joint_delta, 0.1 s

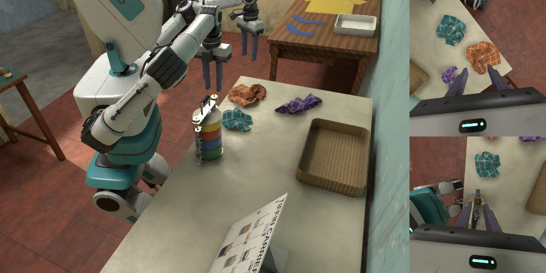R joints 132 -1 -98 77 -47 92 6, 368 68 283, 0 0 -100, 94 -35 0, 35. L joints 125 50 -110 70 108 -104 -125, 509 394 247, 0 0 -100, -59 81 0, 60. Torso joints 285. Base. Camera 455 -849 855, -11 74 -66, 99 9 -6

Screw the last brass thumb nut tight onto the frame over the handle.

R500508513502496514409500 B500500500
